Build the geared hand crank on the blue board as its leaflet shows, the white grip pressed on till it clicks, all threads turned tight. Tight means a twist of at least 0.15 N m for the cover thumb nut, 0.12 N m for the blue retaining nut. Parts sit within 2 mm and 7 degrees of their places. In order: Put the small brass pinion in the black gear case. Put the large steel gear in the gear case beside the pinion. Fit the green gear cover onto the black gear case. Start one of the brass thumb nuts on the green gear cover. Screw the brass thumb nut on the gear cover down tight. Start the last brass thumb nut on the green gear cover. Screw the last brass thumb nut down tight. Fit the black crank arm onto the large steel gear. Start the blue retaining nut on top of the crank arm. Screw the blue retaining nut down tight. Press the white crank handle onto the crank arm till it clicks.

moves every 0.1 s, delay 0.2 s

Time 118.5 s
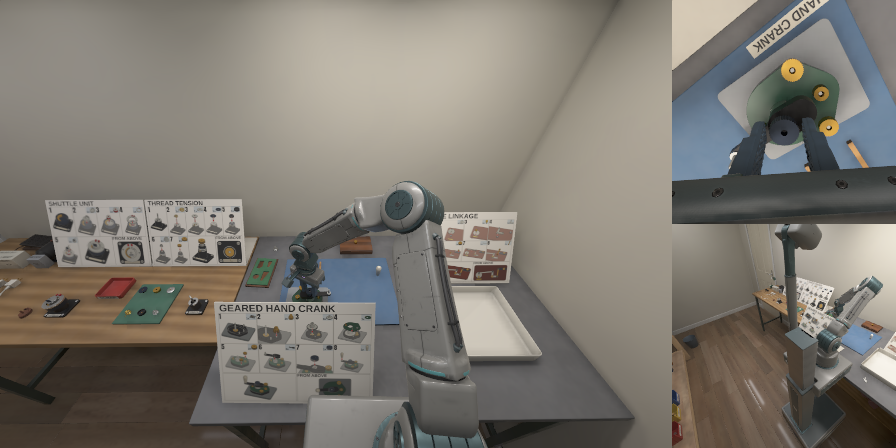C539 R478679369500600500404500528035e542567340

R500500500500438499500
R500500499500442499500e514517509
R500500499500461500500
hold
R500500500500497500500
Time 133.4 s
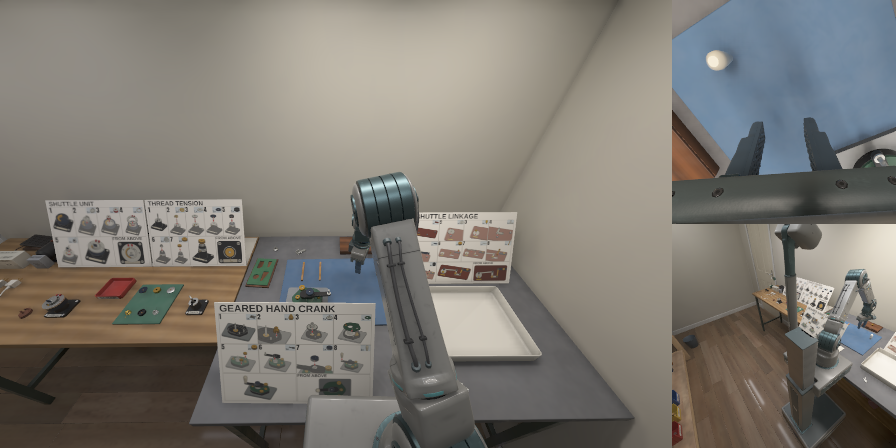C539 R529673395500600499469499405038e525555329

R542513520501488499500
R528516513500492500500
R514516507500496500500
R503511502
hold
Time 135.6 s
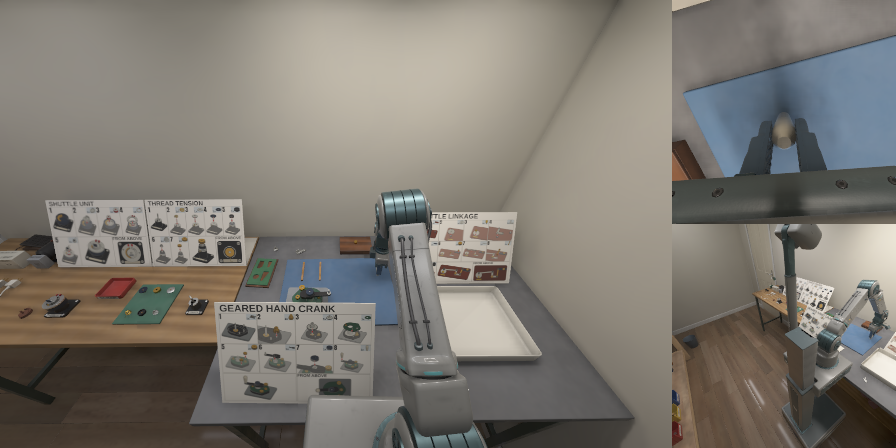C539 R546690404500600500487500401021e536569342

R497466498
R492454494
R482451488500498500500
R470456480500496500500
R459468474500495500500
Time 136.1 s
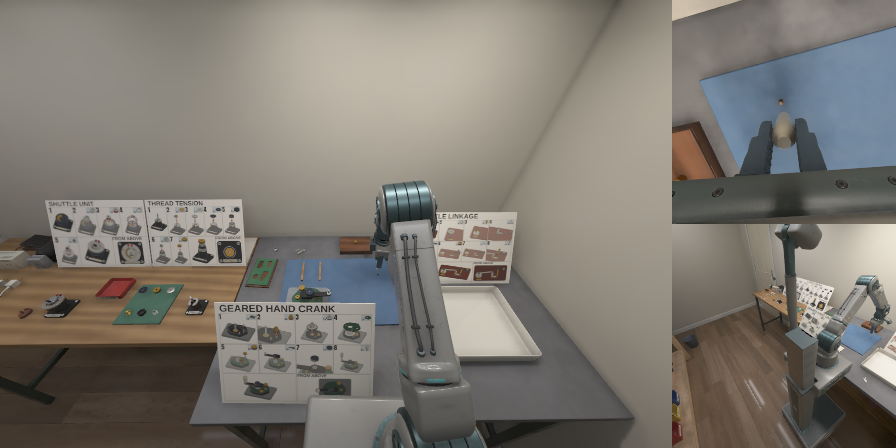C539 R543673401500600500487500401021e533558334

R452480470499495500500
R449489468499494500500
R449493468499494500500
R449495468500494501500
R448497467500494501500
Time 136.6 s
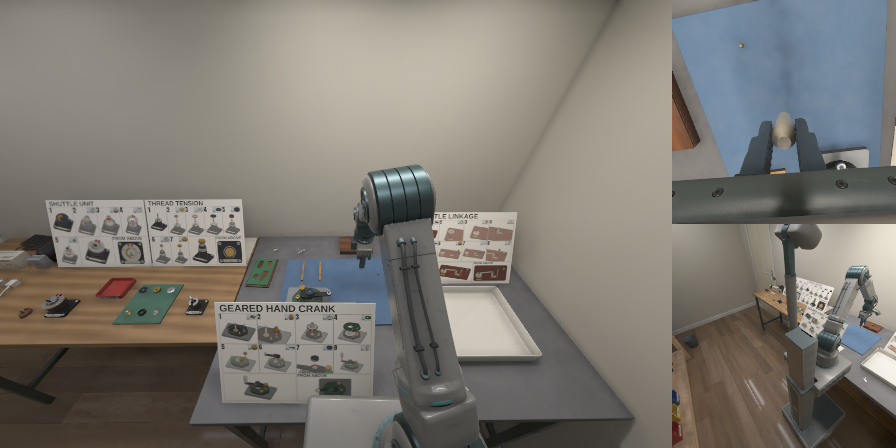C539 R523663388500600500496500400021e526548322

R450501469500494500500
R454504471500495500500e485496486
R465509478499496500500
R480511487
R492513495
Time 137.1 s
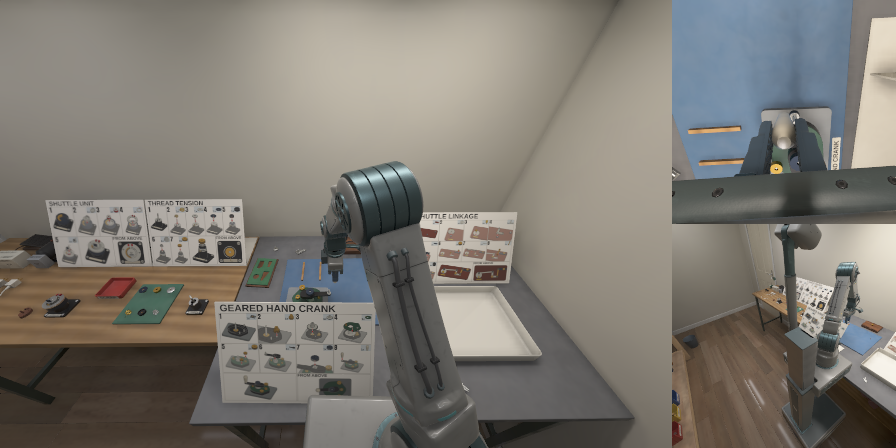C539 R499663373500600500505500400021e516543312

R498512499
R500508500
R500503500
hold
hold
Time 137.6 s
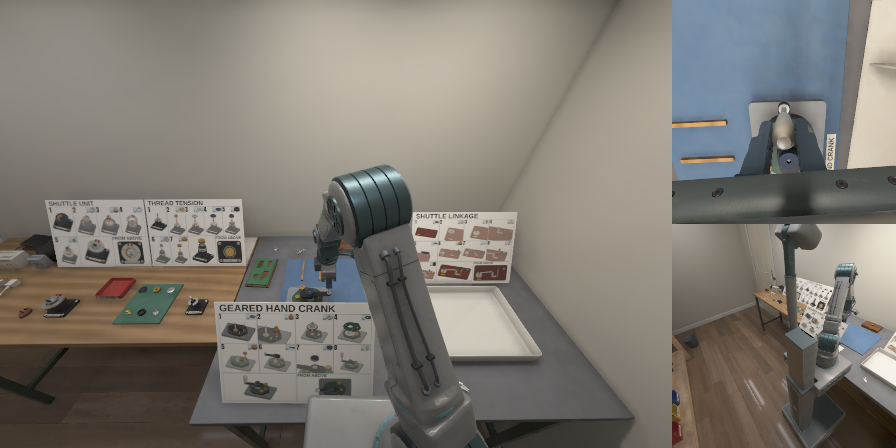C539 R495668371500600500507500400021e513545313

R501503500
R501506500
R501509500
R500510500
R500511500
R500512500
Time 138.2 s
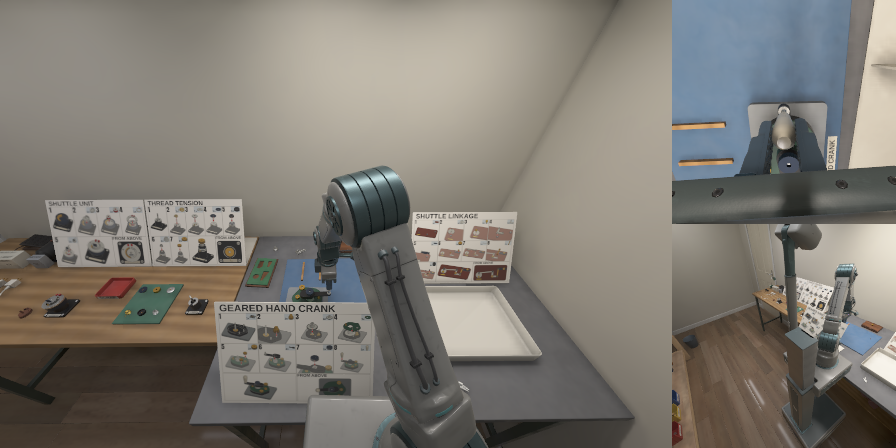C539 R496671371500600500507500400021e513546315

R501510500
R502508500
R502505500
R502506500
R502507500
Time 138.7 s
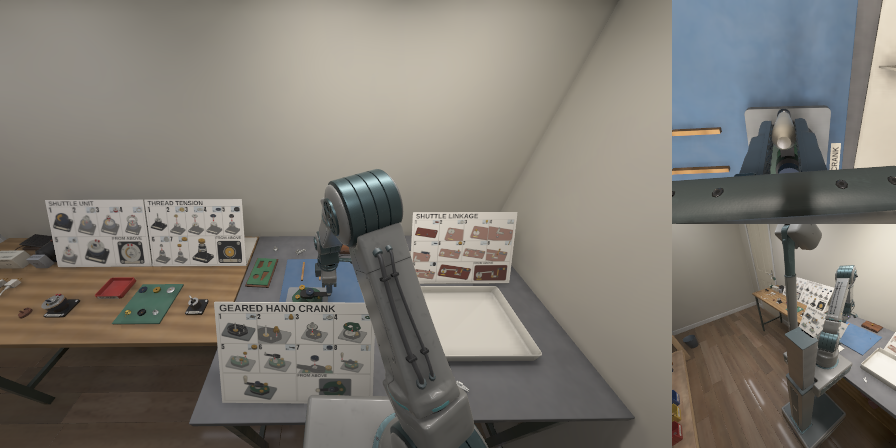C539 R496676371500600500507500400021e512548317

R502508500
R501510499
R501511499
hold
hold
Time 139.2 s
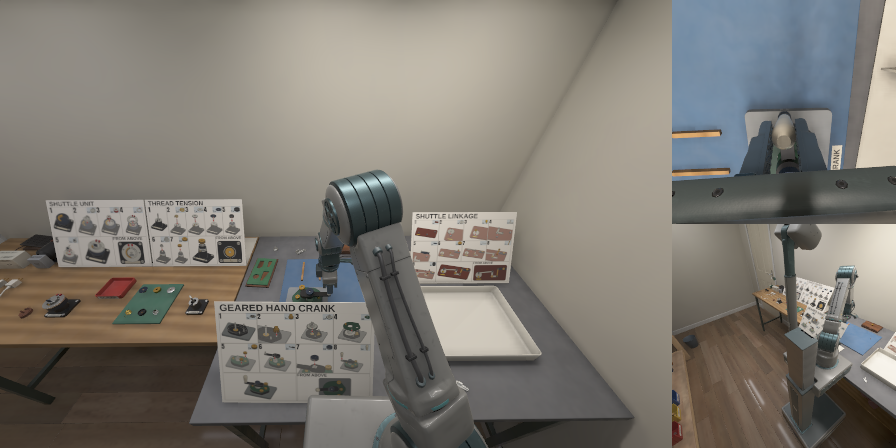C539 R496676371499600500507500400021e512549318

R500507499
R499503499
R498499499
R498496499500499500500
R498494499
R499493500
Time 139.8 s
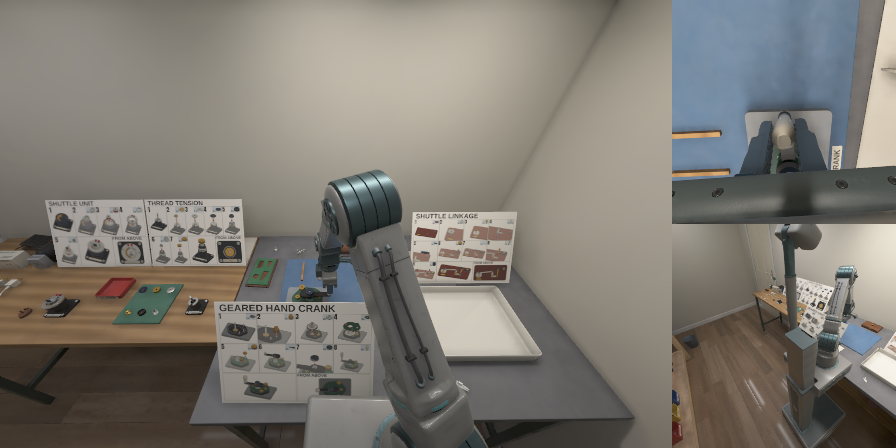C539 R496676371500600500507500400021e512548317

hold
hold
hold
R501502500
R500505499
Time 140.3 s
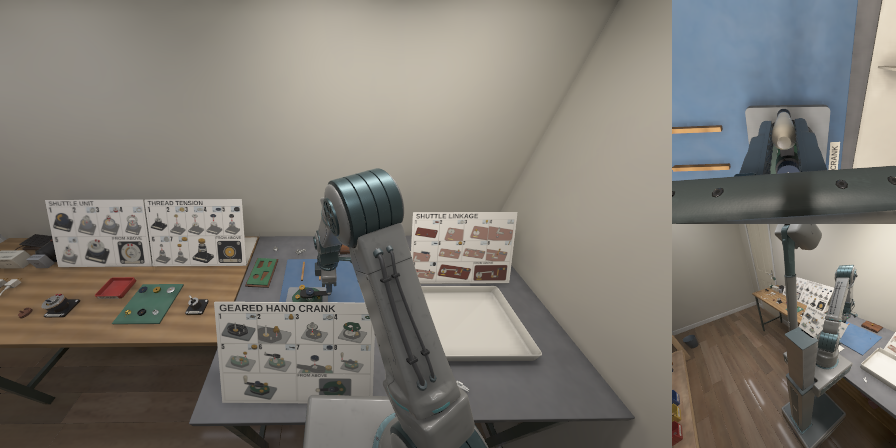C539 R496674371500600500507500400021e512548316

hold
hold
R500501500
hold
hold
R500501500500500500539
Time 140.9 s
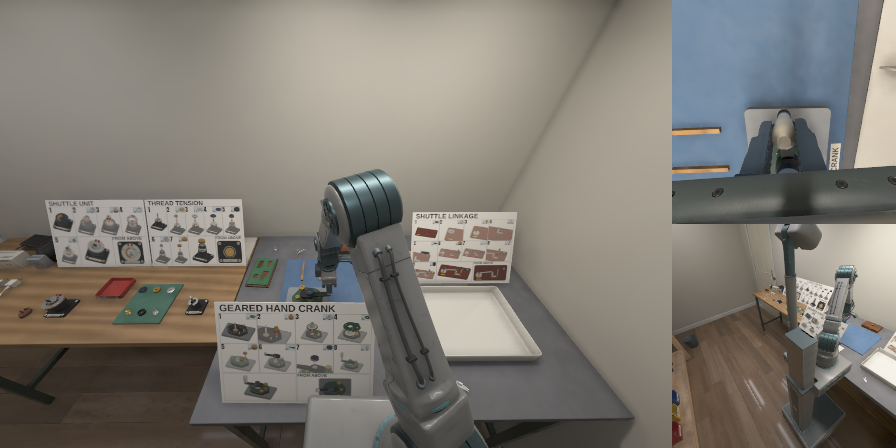C539 R496675370500600500507500400021e512548317

hold
hold
hold
R500492500
R500481500
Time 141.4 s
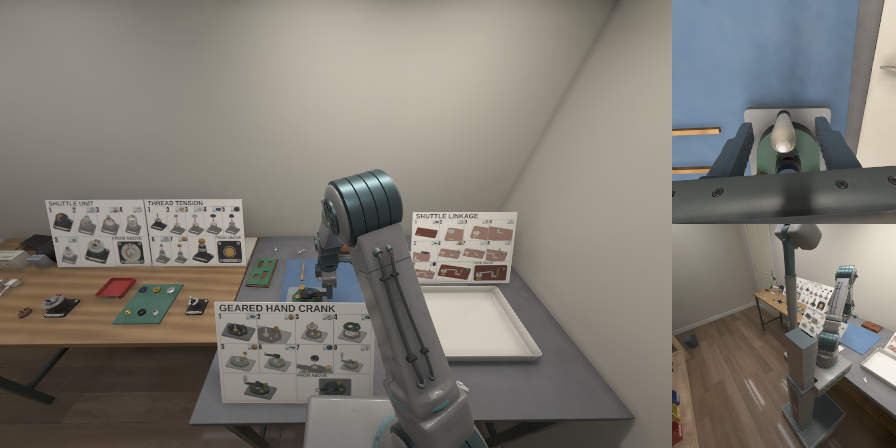C539 R496676370500600500507500400060e512548317

R500467500
R501458499
R501457500
R500465500
R500478500
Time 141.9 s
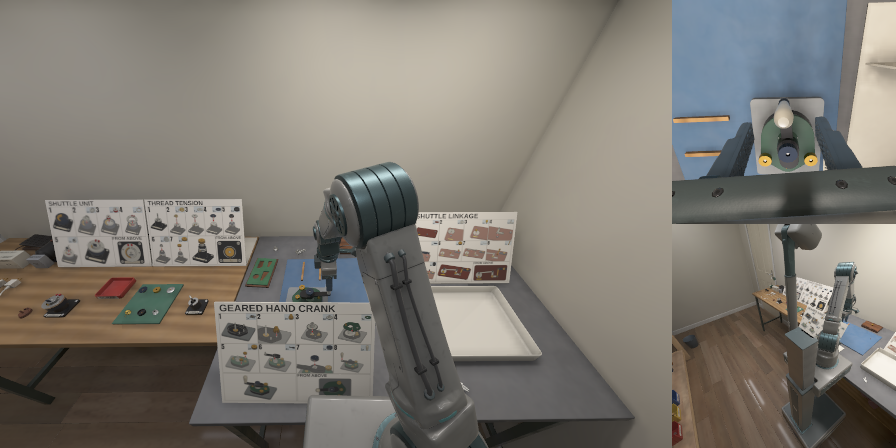C539 R496662370500600500507500400060e514543311

R500490500
hold
R500500500
hold
hold
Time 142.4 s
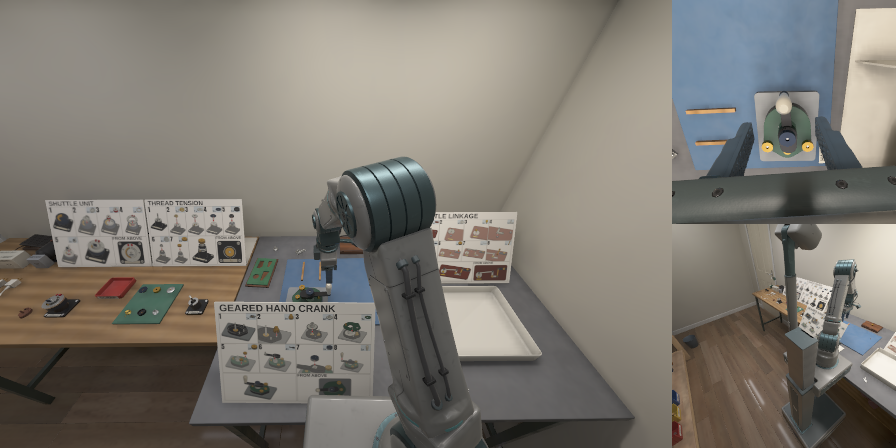C539 R496654370500600500507500400060e517539306

hold
hold
hold
hold
hold
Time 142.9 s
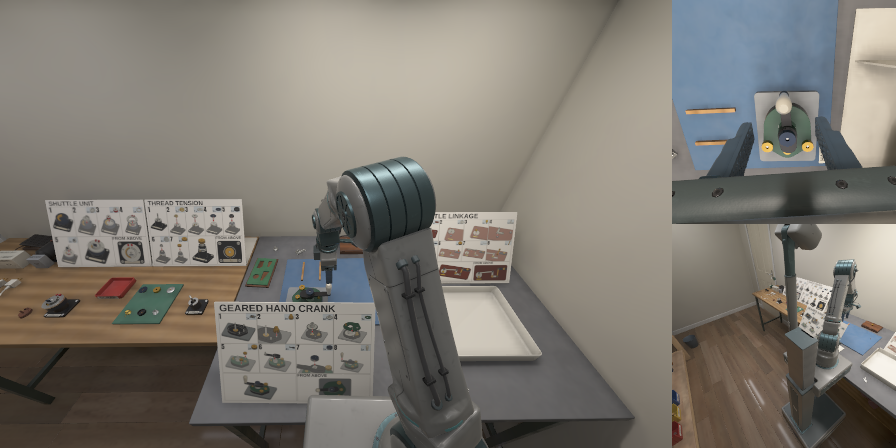C539 R496654370500600500507500400060e517539306

hold
